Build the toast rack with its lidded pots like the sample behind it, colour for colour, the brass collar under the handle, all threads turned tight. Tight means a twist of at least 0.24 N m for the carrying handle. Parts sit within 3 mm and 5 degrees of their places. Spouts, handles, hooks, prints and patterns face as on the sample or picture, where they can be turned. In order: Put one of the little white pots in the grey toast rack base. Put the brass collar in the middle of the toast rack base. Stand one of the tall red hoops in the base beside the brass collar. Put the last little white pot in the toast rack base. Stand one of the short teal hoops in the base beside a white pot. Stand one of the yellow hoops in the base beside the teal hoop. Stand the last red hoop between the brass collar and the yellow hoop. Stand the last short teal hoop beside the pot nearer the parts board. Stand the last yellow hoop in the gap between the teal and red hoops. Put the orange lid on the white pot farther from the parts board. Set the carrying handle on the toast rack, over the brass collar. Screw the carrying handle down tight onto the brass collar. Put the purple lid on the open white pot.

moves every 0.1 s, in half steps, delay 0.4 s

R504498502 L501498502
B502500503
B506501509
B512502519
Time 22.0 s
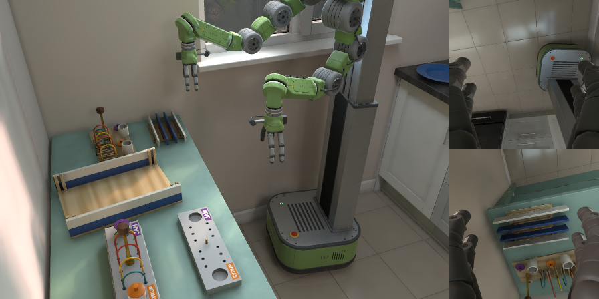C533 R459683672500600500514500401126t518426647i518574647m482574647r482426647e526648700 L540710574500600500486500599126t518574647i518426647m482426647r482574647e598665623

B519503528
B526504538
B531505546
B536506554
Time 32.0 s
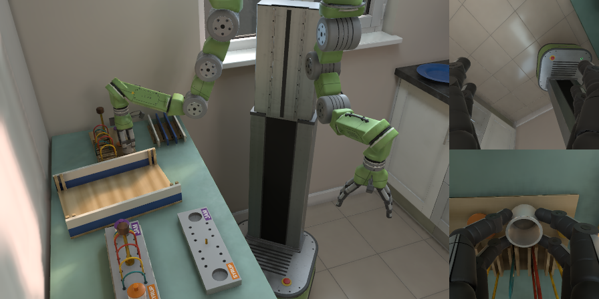C533 R393728618500600501540500408026t519479646i518521646m482521646r482479646e468681614 L603710491500600500407500538126t518574647i518426647m482426647r482574647e590665565

Ri500488496m500489496r500512496
R503498501t499508498i500487496m500488496r500513496
hold
R503494501t499508497i500488496
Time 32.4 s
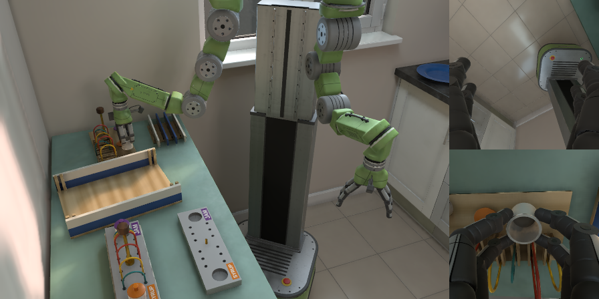C533 R393724618500600500540500408025t519480646i518521646m482520646r482479646e467681614 L603710492500600500407500538126t518574647i518426647m482426647r482574647e590665565

R505478497
R508462490499498498500
R509462480499496498500
R510472475500496500500
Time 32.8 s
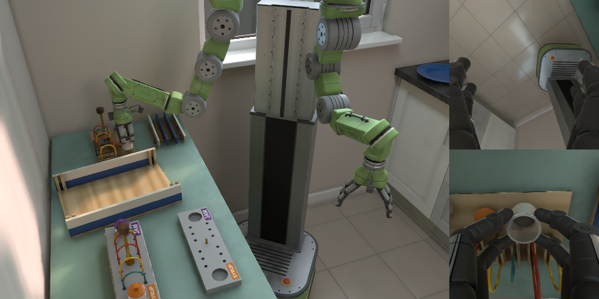C533 R393723618500600501540500408024t519480646i518520646m482520646r482479646e467681614 L603710491500600500407500538126t518574647i518426647m482426647r482574647e590665565

R514476473500496500500
R516476472500494500500
R521472461500492500500
R531468436500488500500
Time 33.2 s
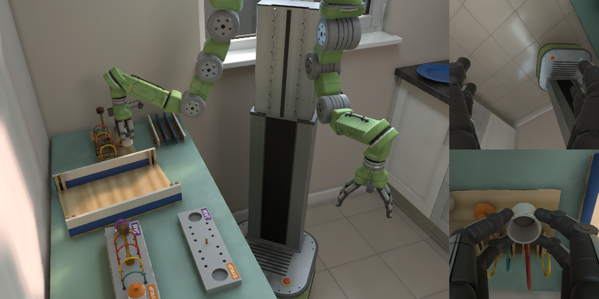C533 R394716614500600500542500409024t519480646i518520646m482520646r482480646e466681613 L603710492500600500407500538126t518574647i518426647m482426647r482574647e590665565

R541466417500486500500
R543468406500484500500
R545474405500484500500
R548480405500484500500
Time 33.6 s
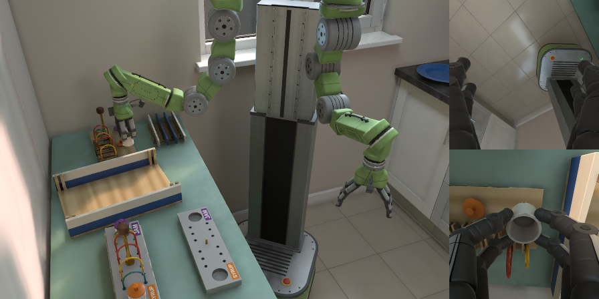C533 R399711604501600501547500412024t519480646i518520646m482520646r482480646e470676610 L603710492500600500407500538126t518574647i518426647m482426647r482574647e590665565

R550484406500484500500
R553486409499486498500
R555490410499486498500
R559494412499484498500
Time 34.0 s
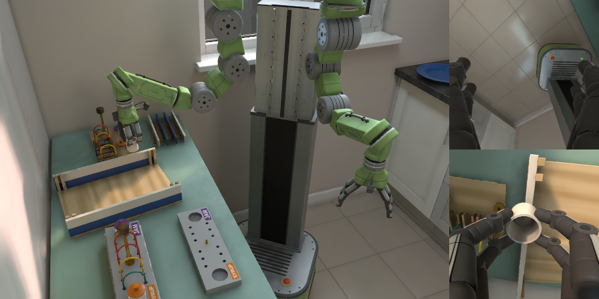C533 R408706583501600502557502418024t519480646i518520646m482520646r482480646e476670606 L603710491500600500407500538126t518574647i518426647m482426647r482574647e590665565

R562496413500484500500
R566496416500486500500
R567498417499486498500
R570502420499486498500i501488496m501489496r501512496
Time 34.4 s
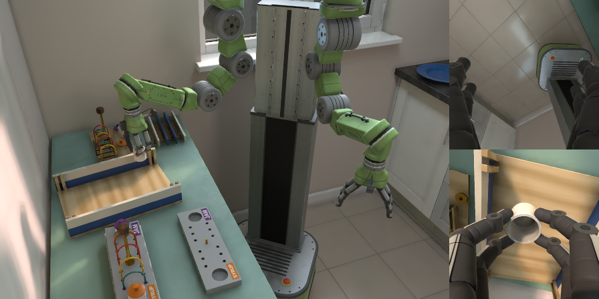C533 R420704563501600503566502425024t519480646i518520646m482520646r482480646e480668601 L603710491500600500407500538126t518574647i518426647m482426647r482574647e590665565

R573504420499486498500i501488496m501489496r501512496
R574508425499486498500i501488496m501489496r501512496
R575512426499484498500i501488496m501489497r501512496
R575518426500484500500i501488496m501489497r501512496
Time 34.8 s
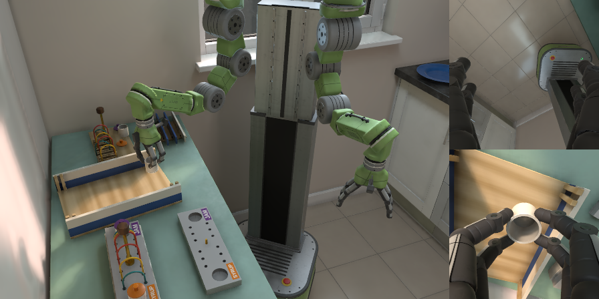C533 R434704545501600504574503433024t519480646i518520646m482520646r482480646e482667596 L603710491500600500407500538126t518574647i518426647m482426647r482574647e590665565

R575522426500484500500i501488496m501489497r501512496
R574528429499484498500i501488496m501489496r501512496
R572534433499484498500i502488496m502489496r502512496
R566544439499484498500i502488496m502489496r502512496
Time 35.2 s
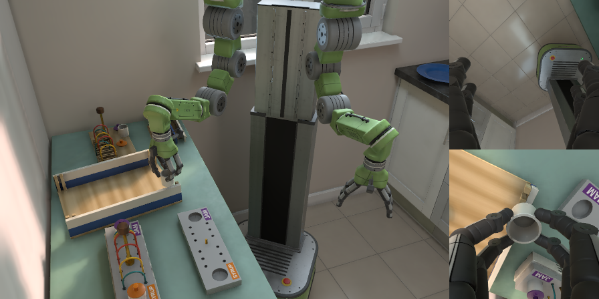C533 R450707528500600506581503441024t519480646i518520646m482520646r482480646e484669589 L603710491500600500407500538126t518574647i518426647m482426647r482574647e590665565

R553550449499486498500i502488496m502489496r502512496
R534552468497492499500i502488496m502489496r502512496
R517544485497496499500i502488496m502489497r502512496
R505524497i502488496m502489497r502512496
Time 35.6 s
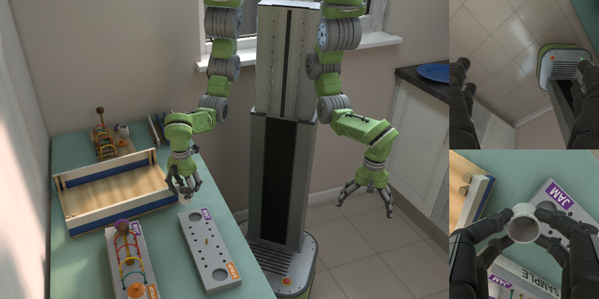C533 R465715513500600507587503452024t519480646i518520646m482520646r482480646e487673580 L603710491500600500407500538126t518574647i518426647m482426647r482574647e590665565

Ri502488496m502489497r502512496
Ri502488496m502489496r502512496
Ri502488496m502489496r502512496
Ri502488496m502489496r502512496
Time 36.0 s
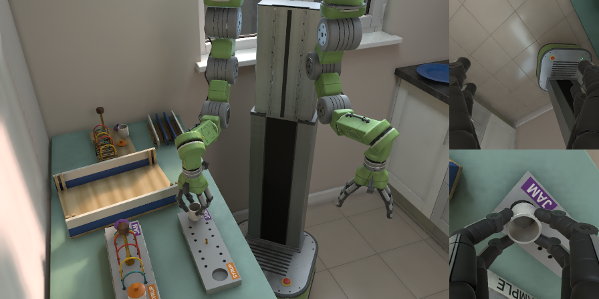C533 R470724508500600507589503455024t519480646i518520646m482520646r482480646e488675578 L603710491500600500407500538126t518574647i518426647m482426647r482574647e590665566

Ri502488496m502489496r502512496
R497498502t498508497i502488496m502489496r502512496
Ri502488496m502489496r502512496
Ri502488496m502489497r502512496
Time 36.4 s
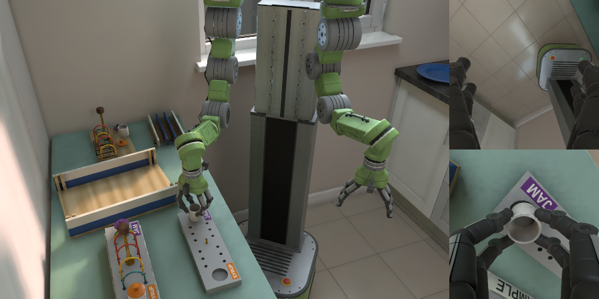C533 R470724508500600506589503455024t519480646i518520646m482520646r482480646e488675578 L603710491500600500407500538126t518574647i518426647m482426647r482574647e590665565

Ri502488496m502489497r502512496
Ri502488496m502489496r502512496
Ri502488496m502488496r502512496
R499502503501500502500i502488496m502488496r502512496
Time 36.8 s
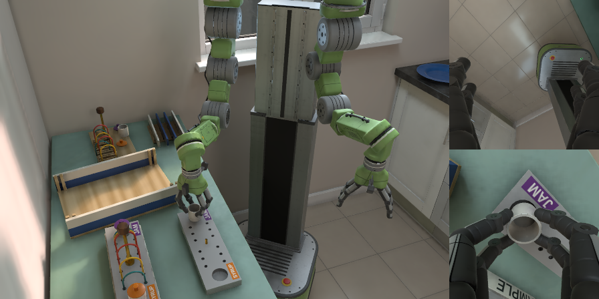C533 R470724508500600506589503455024t518480646i518520646m482520646r482480646e488675578 L603710491500600500407500538126t518574647i518426647m482426647r482574647e590665565

R498506504503500505500i502488496m502489496r502512496
R498512504i502488496m502489496r502512496
R499518503i502488496m502489496r502512496
R499522503i502488496m502488496r502512496
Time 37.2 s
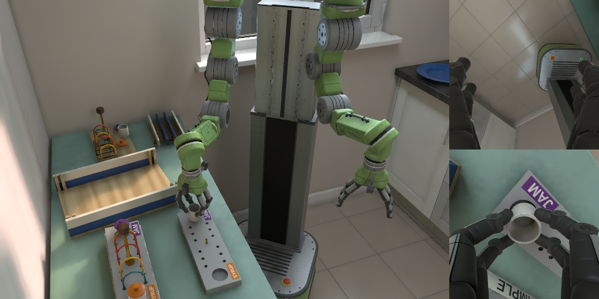C533 R469725508500600506589503455024t518480646i518520646m482520646r482480646e488675578 L603710491500600500407500538126t518574647i518426647m482426647r482574647e590665565

R499520503t499507498i502490497m502490497r502510497
R499514503t500503499i501496499m501496499r501504499
Rt500501500i500501501m500501501r500501500
Rt500500499i500502501m500502501r500499500
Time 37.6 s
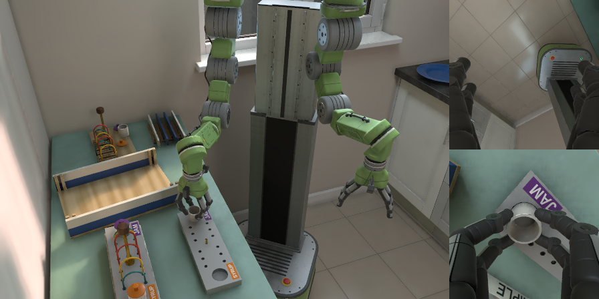C533 R469728508498600508589505455024t518480646i518520646m482520646r482480646e488676578 L603710491500600500407500538126t518574647i518426647m482426647r482574647e590665565

Rt499499499i500502500m500503500r500499500
Rt499498500i500502500m500503500r500498500
Rt499496500i500504500m500505500r500496500
Rt500494500i500506500m500505500r500494500
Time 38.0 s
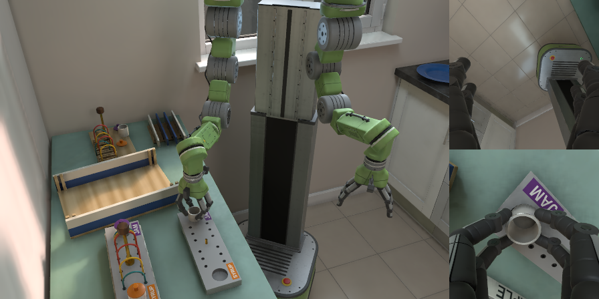C533 R469729509498600507589505455028t519478646i518522646m482521646r482478646e488676578 L603710492500600500407500538126t518574647i518426647m482426647r482574647e590665565

Rt500494501i500507501m500505501
Rt500497501i500503501
Rt500500501i500501500
Rt500501500
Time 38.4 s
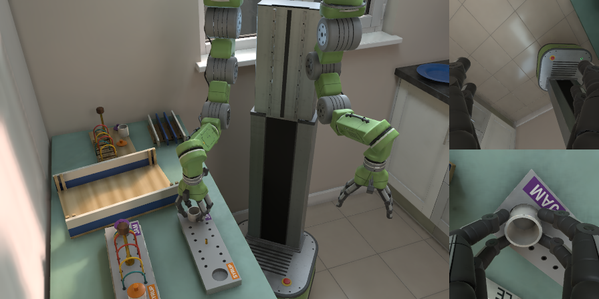C533 R469730508498600507589505455037t518473646i518526646m482526646r482474646e489676578 L603710491500600500407500538126t518574647i518426647m482426647r482574647e590665565

hold
hold
R501486502
R501472502
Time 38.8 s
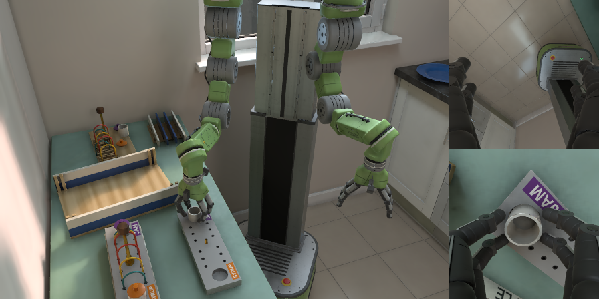C533 R469730508498600507589505455043t518471647i518529647m482529647r482471646e489676578 L603710491500600500407500538126t518574647i518426647m482426647r482574647e590665565

R496460505500502500500
R488452512498506501500
R469446526496514500500
R447446544496522500500
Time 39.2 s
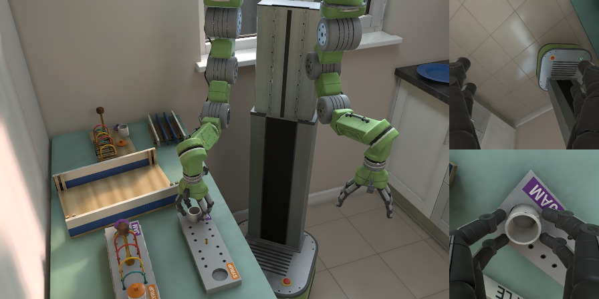C533 R469727508498600507589505455042t518471647i518529646m482529647r482471646e489676578 L603710491500600500407500538126t518574647i518426647m482426647r482574647e590665565

R428454558497528502500
R418464566495532503500t500503500i500498500m500497500r500502501
R416472570493534504500t500502499m500497499r500502500
R415476573496534505500t500506499i500492499m500492498r500507499
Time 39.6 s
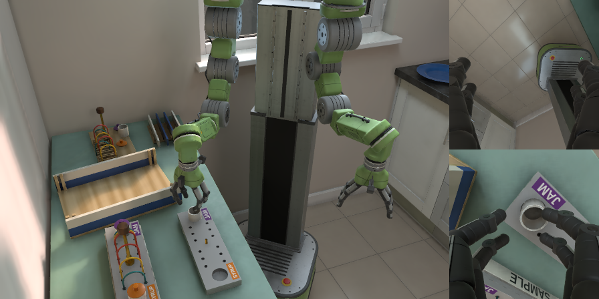C533 R463716513498600505584504447042t518471647i518529646m482529647r482471646e487674582 L603710491500600500407500538126t518574647i518426647m482426647r482574647e590665565

R415482575496532505500t500502500i500497500m500498500r500503500
R416486574496530505500t500502500i500496499m500496500r500504499
R417488576497530507500t500500501i500501501m500501501r500499501
R419488578497532507500
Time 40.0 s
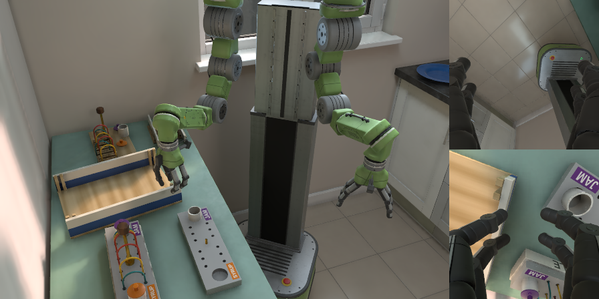C533 R446710528496600501569503428036t518474646i518526646m482525646r482474646e484674590 L603710492500600500407500538126t518574647i518426647m482426647r482574647e590665565

R420490579497532507500
R423490582497530507500
R427492584497530507500m500501500
R429494588497532507500
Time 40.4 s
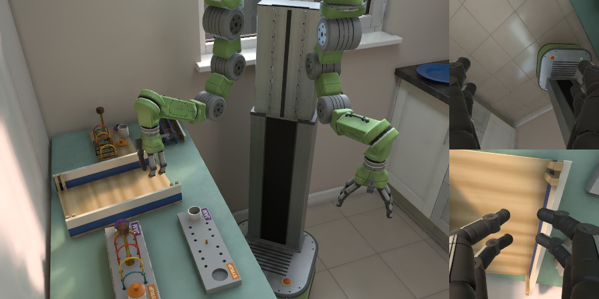C533 R428707544493600498551502414033t518476647i518525647m482523646r482475647e481675596 L603710491500600500407500538126t518574647i518426647m482426647r482574647e590665565

R433496590500532507500
R439502591500532507500
R442510594499534510500
R447518593499536510500
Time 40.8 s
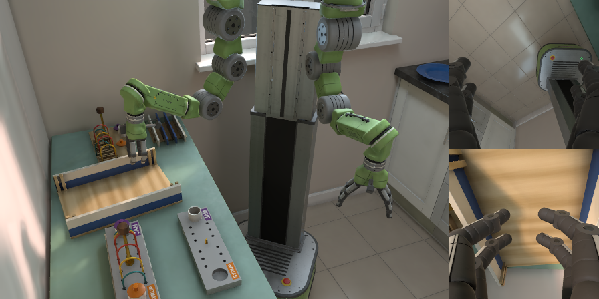C533 R412705562488599497529501404034t518476647i518525647m482524647r482475647e478676601 L603710491500600500407500538126t518574647i518426647m482426647r482574647e590665565

R453534592501536509500
R458548584501536509500
R464560571501532509500
R471568560500528507500
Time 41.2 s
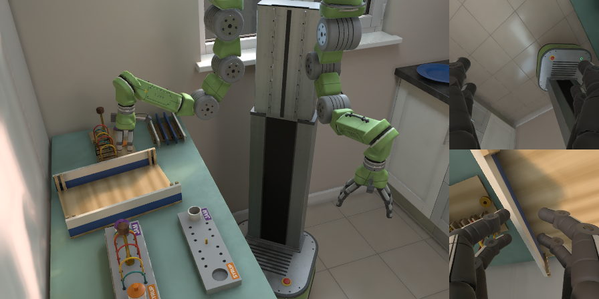C533 R399708582483598500505501400034t518476647i518525647m482525647r482475647e476679605 L603710491500600500407500538126t518574647i518426647m482426647r482574647e590665565

R482568539500520507500
R491558520500512504500
R497534507
R501510502e510486501
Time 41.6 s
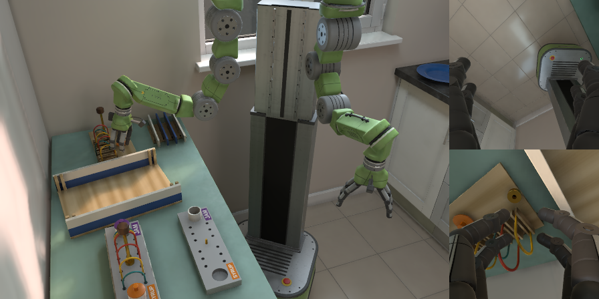C533 R391720598478598504481500402034t518476647i518525647m482525647r482475647e477682609 L603710491500600500407500538126t518574647i518426647m482426647r482574647e590665565

Re510484501
hold
hold
hold
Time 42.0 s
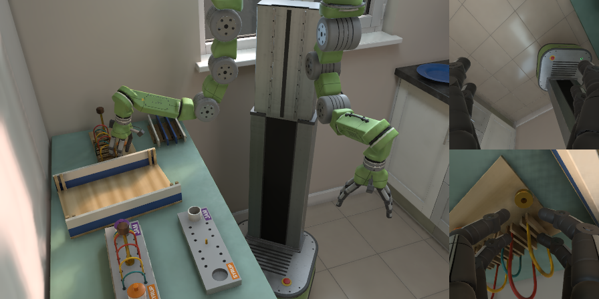C533 R389728601477597506475500403034t518476647i518525647m482525647r482475647e478683610 L603710491500600500407500538126t518574647i518426647m482426647r482574647e590665565

R504498502
R505498501
hold
hold
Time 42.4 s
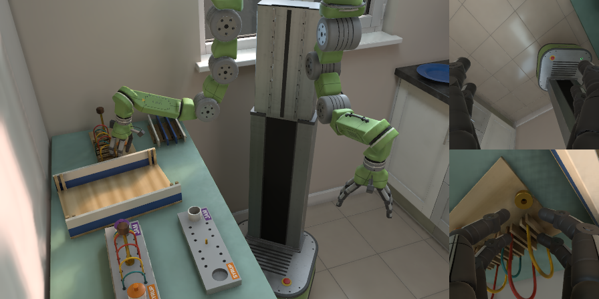C533 R390728601477597506475500403034t518476647i518525647m482525647r482475647e479683610 L603710491500600500407500538126t518574647i518426647m482426647r482574647e590665565

hold
R501514502
R501528502
R503532501
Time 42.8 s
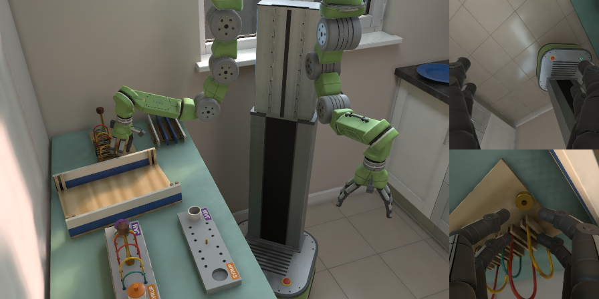C533 R390728601477597506475500403034t518476647i518525647m482525647r482475647e479683610 L603710491500600500407500538126t518574647i518426647m482426647r482574647e590665565

R501528502
R501518502
hold
hold
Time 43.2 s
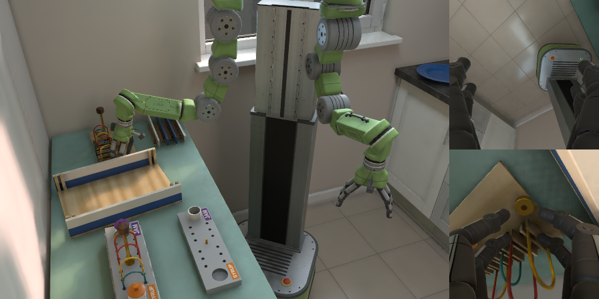C533 R390733601477597506475500403034t518476647i518525647m482525647r482475647e480683610 L603710491500600500407500538126t518574647i518426647m482426647r482574647e590665565

R503500501t500503500i500496500m500497500r500503500
Rt500506500i500494500m500495500r500506500
Ri500494500
Rt500506500i500494500m500495500r500506500
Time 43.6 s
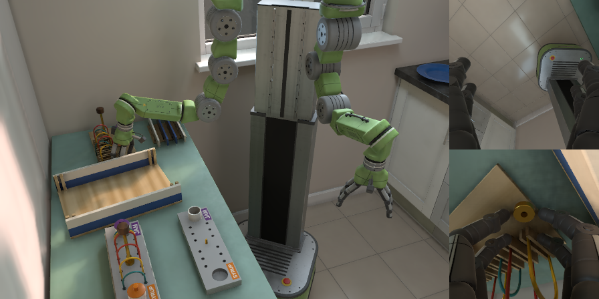C533 R390735601477597506475500403034t518476647i518525647m482525647r482475647e480683610 L603710491500600500407500538126t518574647i518426647m482426647r482574647e590665565

Rt500501500i500499500m500500499r500506500
Rt500504498i500494497m500495498r500505498
R501498502t500507497i500490496m500491497r500507497
R501486502m500492498
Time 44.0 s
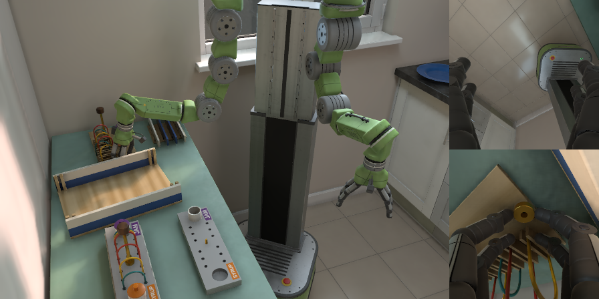C533 R390735601477597506476500403024t518480647i518520647m482521647r482481647e480683610 L603710491500600500407500538126t518574647i518426647m482426647r482574647e590665565

R499472503r500503498
R499464503i500492497m500497499r500500499
R501466502i500492498m500497499r500501500
R501478502
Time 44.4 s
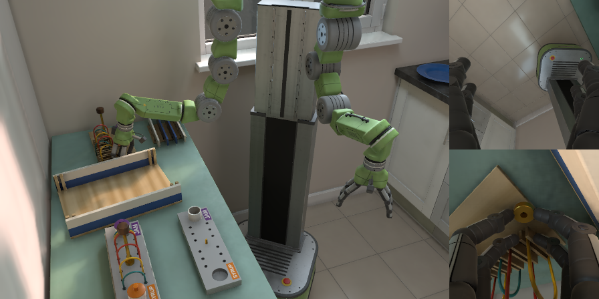C533 R390734600477597506476500403022t518481646i518519646m482517645r482487645e480683610 L603710491500600500407500538126t518574647i518426647m482426647r482574647e590665565

Rr500501500
Ri500491497
R501498502
R503496501
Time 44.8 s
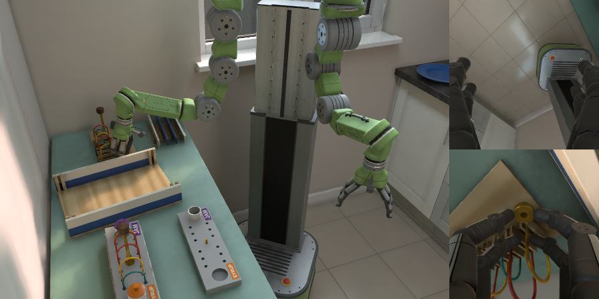C533 R390728601477597506475500403022t518481646i518519647m482513644r482489644e479683610 L603710492500600500407500538126t518574647i518426647m482426647r482574647e590665565

R503480498
R505464492500498500500
R509452480501492502500
R515450467500488500500
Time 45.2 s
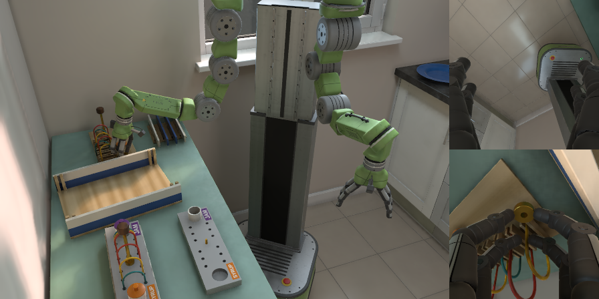C533 R390728601477597506475500403022t518481646i518519647m482513644r482489644e479683610 L603710491500600500407500538126t518574647i518426647m482426647r482574647e590665565

R520446453500484500500
R525446438500482500500
R533448424500478500500
R539454413499474498500
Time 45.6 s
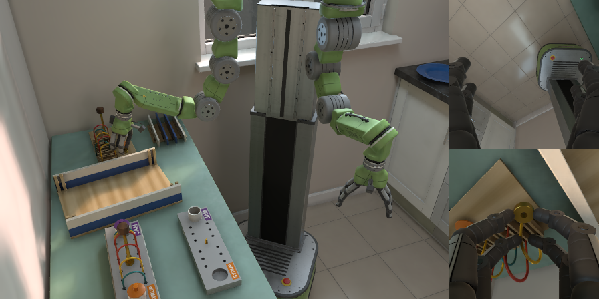C533 R392719596476597505480500402022t518481646i518519647m482513644r482489644e479682609 L603710491500600500407500538126t518574647i518426647m482426647r482574647e590665565

R542462407499472498500
R544470407497472499500
R549482407497472499500
R553490407499472498500
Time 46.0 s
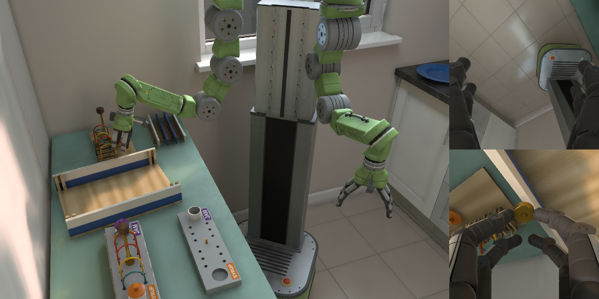C533 R398708580475597501496500400022t518481646i518519647m482513644r482489644e478680605 L603710491500600500407500538126t518574647i518426647m482426647r482574647e590665565

R559496408499472498500
R563500410499474498500
R566504416498474501500
R568506416498474501500
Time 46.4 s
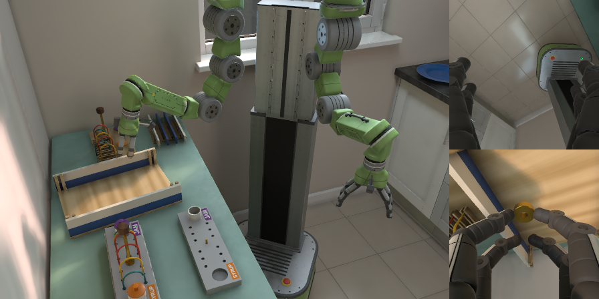C533 R408704559476597496517500401022t518481646i518519647m482513644r482489644e479679600 L603710491500600500407500538126t518574647i518426647m482426647r482574647e590665565

R571508417499474498500
R570510420499474498500
R573512420497474499500
R574510422497474499500
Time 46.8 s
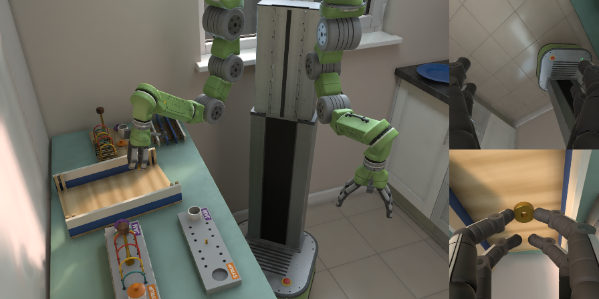C533 R422705539477597492536501407022t518481646i518519647m482513644r482489644e482679596 L603710491500600500407500538126t518574647i518426647m482426647r482574647e590665565

R574510422499474498500
R573510423499474498500
R574512422499472498500
R574514422497472499500
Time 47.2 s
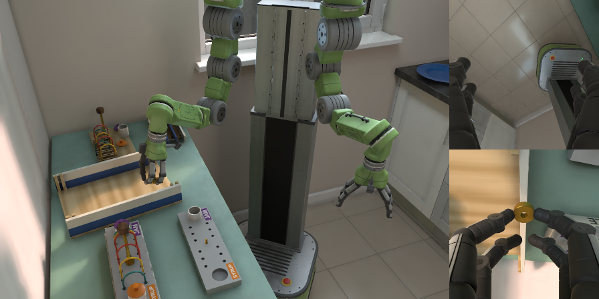C533 R437707521479597487553500415022t518481646i518519647m482513644r482489644e484679590 L603710491500600500407500538126t518574647i518426647m482426647r482574647e590665565

R574514422497474499500
R574514425499472498500
R573514423499470498500
R571518424497472499500
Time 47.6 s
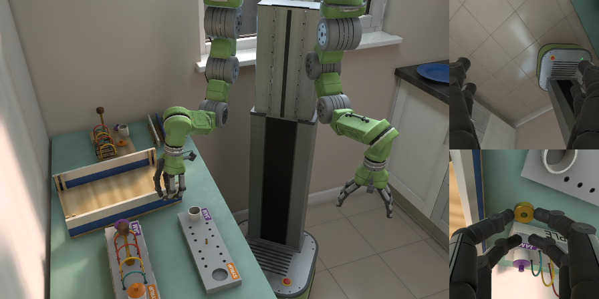C533 R453710503482597483569500428022t518481646i518519647m482513644r482489644e487677582 L603710491500600500407500538126t518574647i518426647m482426647r482574647e590665565

R567526429497472499500
R559534436497474499500
R541540456497482499500
R521542478499490498500
